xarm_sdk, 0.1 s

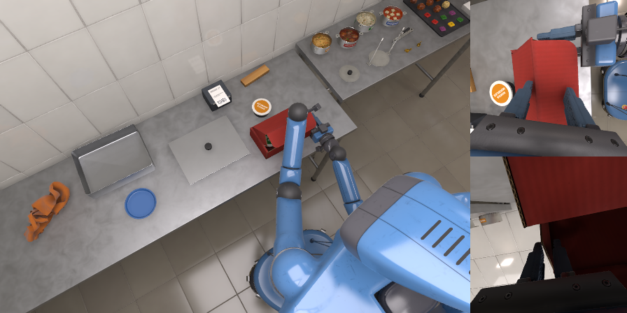R 607 -306 136, 100 -6 -7, 6 100 2, 20. L 594 -214 192, 19 -29 -94, -93 26 -27, 55. Base. Camera 110 363 1496, 34 -18 -92, -51 -86 -2
right.set_servo_cartesian([607.3, -306.2, 136.4, 161.4, 85.6, 158.1])
right.set_gripper_position(177)
left.set_servo_cartesian([594.2, -214.3, 192.3, -164.2, -12.6, -109.1])
left.set_gripper_position(501)
base.move(0.0, 0.0, 0.0)

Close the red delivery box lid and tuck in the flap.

right.set_servo_cartesian([596.1, -305.6, 137.0, 161.4, 85.6, 158.6])
right.set_gripper_position(181)
left.set_servo_cartesian([594.8, -214.3, 189.2, -164.2, -12.6, -109.0])
left.set_gripper_position(503)
base.move(-0.1, 0.1, 0.0)
